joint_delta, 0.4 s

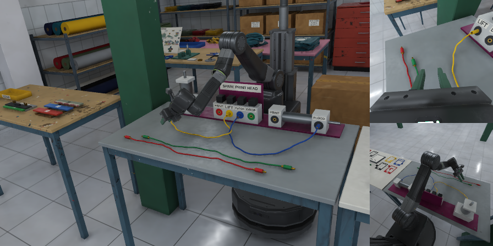R joints 10 58 61 -49 77 -63, 643 -316 95, -24 -70 -67, -95 32 1, 32. Torso joints 423. Base. Camera 1736 579 684, -75 -53 -40, -54 83 -11

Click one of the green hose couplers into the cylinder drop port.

R551526527395315430500
